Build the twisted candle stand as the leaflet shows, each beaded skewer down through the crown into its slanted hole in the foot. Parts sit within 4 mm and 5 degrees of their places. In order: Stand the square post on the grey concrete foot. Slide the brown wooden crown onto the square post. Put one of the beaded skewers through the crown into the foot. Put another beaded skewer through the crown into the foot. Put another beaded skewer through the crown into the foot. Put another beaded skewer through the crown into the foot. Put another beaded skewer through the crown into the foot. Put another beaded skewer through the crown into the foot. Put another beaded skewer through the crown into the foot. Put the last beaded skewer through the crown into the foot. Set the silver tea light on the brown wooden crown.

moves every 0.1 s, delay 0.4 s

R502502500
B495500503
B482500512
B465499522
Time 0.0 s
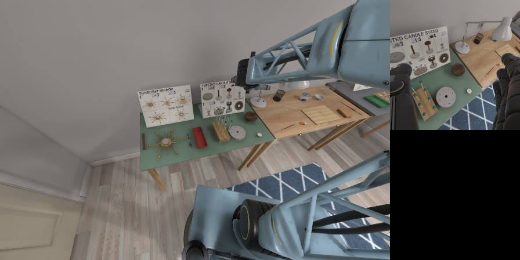C553 R578598406539554574592480466152t500408676i530590678m500590678r470590678e567503258

B454499529
B453499530
B460499526
B475499517
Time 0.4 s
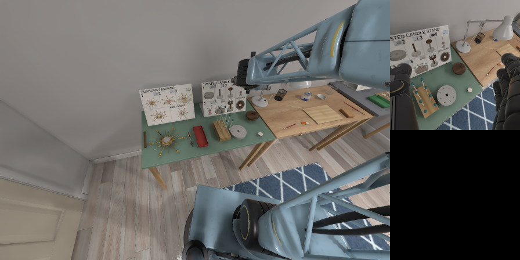C553 R576599405539555574592480466152t500408676i530590678m500590678r470590678e563504255

hold
hold
hold
hold
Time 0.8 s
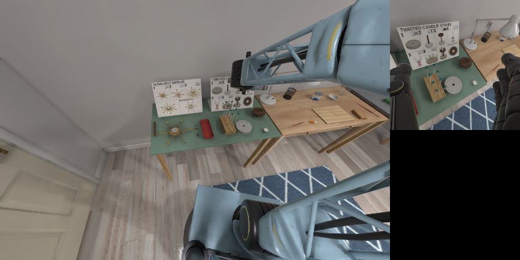C553 R571598403539554574592480466152t500408676i530590678m500590678r470590678e560504255

hold
hold
hold
R491498496
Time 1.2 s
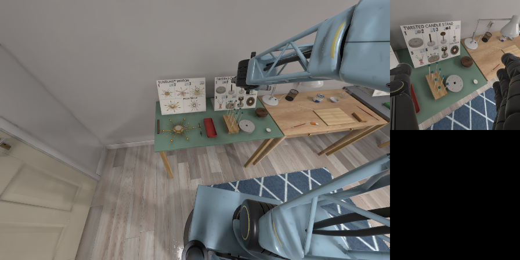C553 R578598405540554574592480465152t500408676i530590678m500590678r470590678e564504257

hold
hold
R495505502499500500500t500501500i500499500m500499500r500499500
R493511504497499501500t500505500i500495500m500495500r500495500
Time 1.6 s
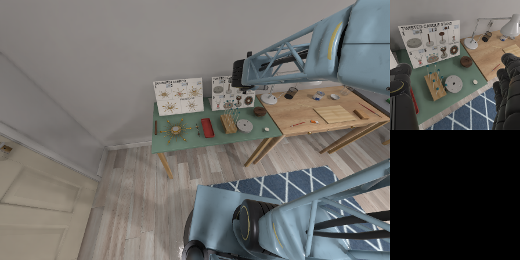C553 R571599403539554574592480466152t500408676i530590678m500590678r470590678e558504253

R485520509495499502500t500508500i500492500m500492500r500492500
R480527512493499502500t500510500i500490500m500490500r500490500
R474534515491498503500t500510499i500490499m500490499r500490499
R462535513491497502500t500509499i500490499m500490499r500490499
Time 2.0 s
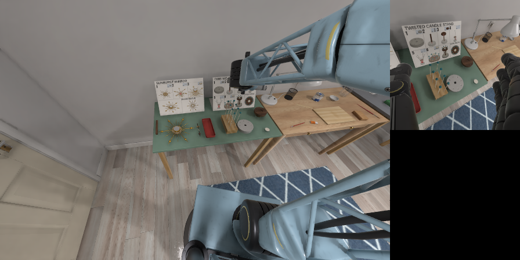C553 R571599405539555574592479467152t500410676i530588678m500588678r470588678e565504257

R451533510491497502500t500507500i500490500m500490500r500490500
R448533509491497502500t500506500i500490500m500490500r500490500
R449533509491497502500t500507500i500489500m500489500r500489500
R452534510491497502500t500507499i500489500m500489500r500489500
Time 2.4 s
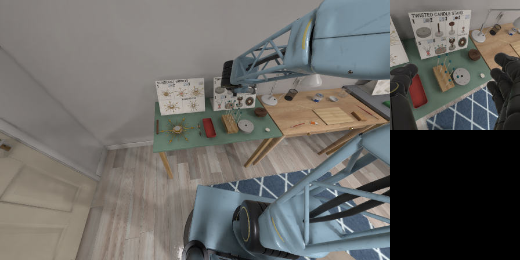C553 R559611408536563568593478471129t500422676i530574678m500574678r470574678e565505270

R456534511490497502500t500508499i500489500m500489500r500489500
R459534513490497503500t500508500i500489500m500489500r500489500
R460534513491497504500t500509500i500489500m500489500r500489500
R454534511491497503500t500510500i500489500m500489500r500489500
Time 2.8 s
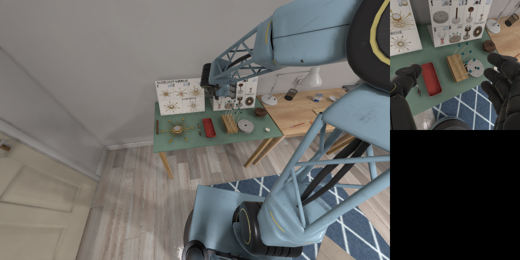C553 R539623411533572561594476477108t500430676i530561678m500561678r470561678e565508287

R452533510491496503500t500511500i500488500m500488500r500488500
R453534511491496503500t500511500i500488500m500488500r500488500
R456534511491496503500t500510500i500488500m500488500r500488500
R455534511491496503500t500510500i500489500m500489500r500489500
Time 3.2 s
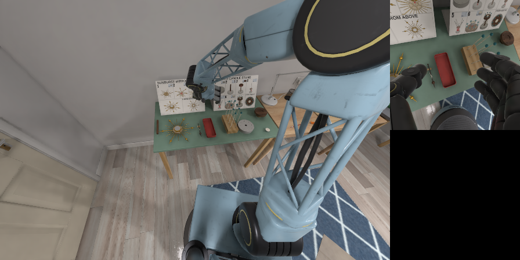C553 R521637415528580552596477484086t500439676i530548678m500548678r470548678e562514304

R454534511492496503500t500511500i500489500m500489500r500489500
R454534511492497504500t500512500i500495500m500495500r500495500
R455534511492497504500t500512500i500495500m500495500r500495500
R455534511492496504500t500512500i500496500m500496500r500496500
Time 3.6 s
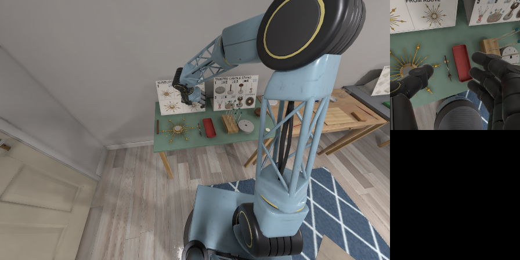C553 R504648418524587544597478491062t500450676i530535678m500535678r470535678e559521318

R453534510492495504500t500512500
R454534510492496504500t500503499
R454534511492496504500t500509498i500494499m500494499r500494499e462543529
R455534511492496504500t500503500i500500501m500500501r500500501
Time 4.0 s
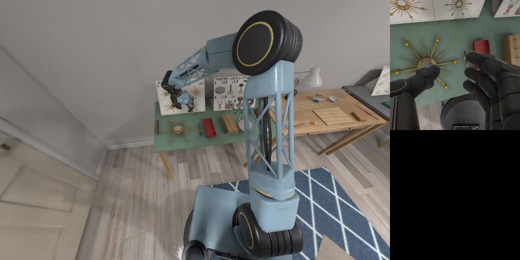C553 R485662421519592534598481497041t500463676i530527678m500527678r470527678e553534334

R454534510492496504500t500503500i500499500m500499500r500499500
R455534511492496505500i500502500m500502500r500502500
R454534511492496505500
R455534511493496505500
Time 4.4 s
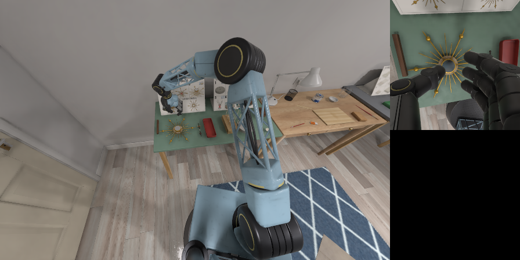C553 R465675424513596524599485505027t500472675i530522678m500522678r470522678e545550348

R454534510493496505500i500501500m500501500r500501500
R455535510493496505500
R460534509494497504500
R467533508495497504500
